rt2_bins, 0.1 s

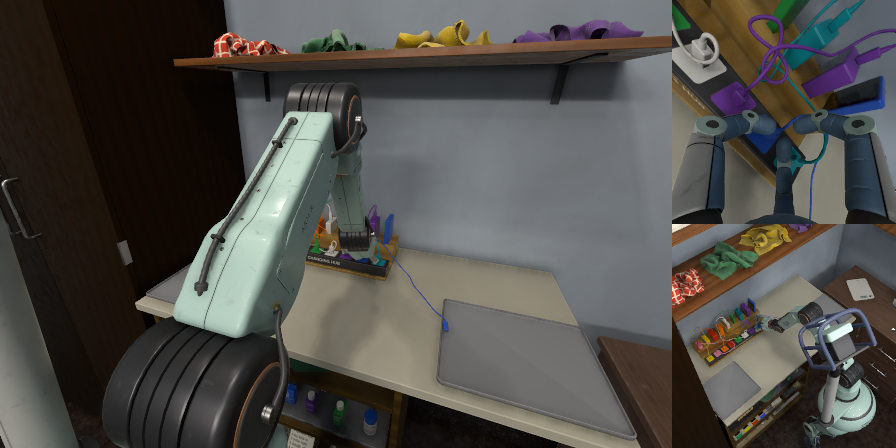R 696 63 83, 80 14 -58, 34 -91 25, 21, tips 0 -18 133, 17 10 132, -15 9 133. Base. Camera -150 -185 551, 85 35 -40, 38 -93 0

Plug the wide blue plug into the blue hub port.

0 127 127 128 128 128 128 214 128 128 128 128 128 128 128 128 128 128 128 128
